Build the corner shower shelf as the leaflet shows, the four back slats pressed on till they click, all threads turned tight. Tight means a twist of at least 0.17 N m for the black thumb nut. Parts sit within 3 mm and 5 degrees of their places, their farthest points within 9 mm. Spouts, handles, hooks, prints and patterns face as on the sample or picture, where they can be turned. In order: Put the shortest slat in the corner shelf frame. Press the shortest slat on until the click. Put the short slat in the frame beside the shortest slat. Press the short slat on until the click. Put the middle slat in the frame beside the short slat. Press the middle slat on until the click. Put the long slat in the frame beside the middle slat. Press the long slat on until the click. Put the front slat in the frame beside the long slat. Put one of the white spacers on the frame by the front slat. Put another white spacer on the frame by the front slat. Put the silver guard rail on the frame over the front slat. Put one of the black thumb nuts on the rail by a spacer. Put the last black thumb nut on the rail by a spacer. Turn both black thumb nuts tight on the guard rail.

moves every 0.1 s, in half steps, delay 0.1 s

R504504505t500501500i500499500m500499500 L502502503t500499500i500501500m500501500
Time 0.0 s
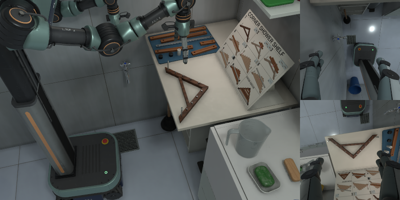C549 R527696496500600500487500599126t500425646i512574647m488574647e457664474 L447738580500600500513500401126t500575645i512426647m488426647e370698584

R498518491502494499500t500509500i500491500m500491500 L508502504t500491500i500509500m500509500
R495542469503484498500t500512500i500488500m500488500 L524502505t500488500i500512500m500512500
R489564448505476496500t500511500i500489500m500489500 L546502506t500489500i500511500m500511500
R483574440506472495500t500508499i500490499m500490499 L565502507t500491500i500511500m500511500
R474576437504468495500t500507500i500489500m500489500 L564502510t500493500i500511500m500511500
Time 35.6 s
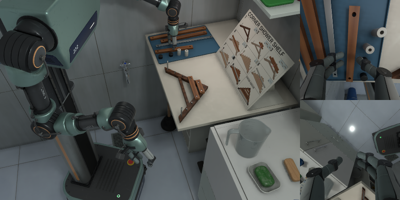C549 R486730383522597489421525556036t500473645i512526647m488526647e402703408 L523760583499600504516504401030t500524645i512477647m488477646e451667589

hold
hold
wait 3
L498496497
hold
L496498498
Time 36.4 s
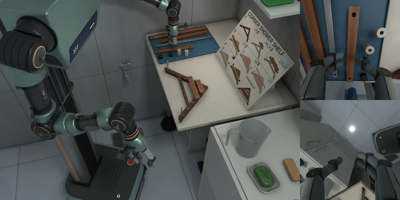C549 R486730383522597489421525556036t500473645i512526647m488526647e402703408 L523760583499600504516504401030t500524645i512477647m488477646e451667589

hold
hold
L498512497
L498524497
L498524497
L499516498500500500500
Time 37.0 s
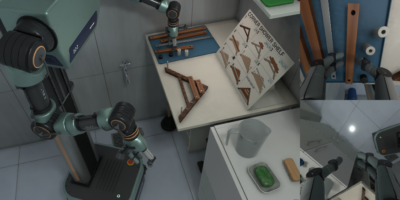C549 R486730383522597489421525556036t500473645i512526647m488526647e402703408 L522763583499600504516504401030t500524645i512477647m488477646e451672586

L497508500
L497502500
hold
hold
L499498498t500495500i500505500m500508500
L499500498m500510500
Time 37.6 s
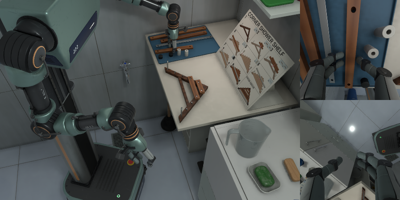C549 R486730383522597488421525556036t500473645i512526647m488526647e402703408 L522765583499600504516504401028t500524645i512478647m488478646e451673585

L497498500t500495500i500505500m500504500
L497496500t500499500i500505500
Li500505500m500499500
L497492500t500497499i500502499m500504499
L497472500500506500500t500493497i500504498m500506498
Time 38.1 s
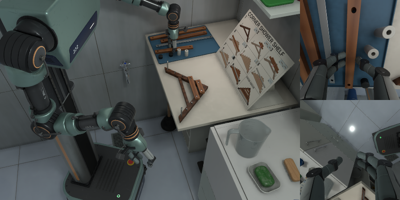C549 R486730383522597489421525556036t500473645i512526647m488526647e402703408 L522765583499600504516504401022t500521646i512483647m488482647e451673585

L499450498500512500500t500489496i500506497m500508497
L498428497500520500500m500507498
L498416491500530500500t500491497
L501422472500536500500
L503440450498538501500
